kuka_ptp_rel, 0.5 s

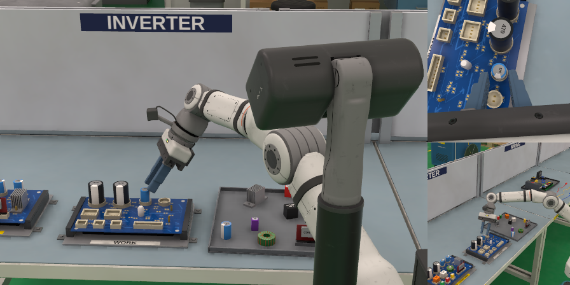R joints -26 49 49 34 75 -83, 665 425 876, -11 54 -83, 98 21 0, 26. Torso joints 277. Camera -789 309 1578, 92 -2 -38, -2 -100 0

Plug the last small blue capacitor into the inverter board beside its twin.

PTP_REL {A1 0.27, A2 -11.68, A3 18.09, A4 -1.24, A5 -14.23, A6 12.14}
GRIP(30.3)
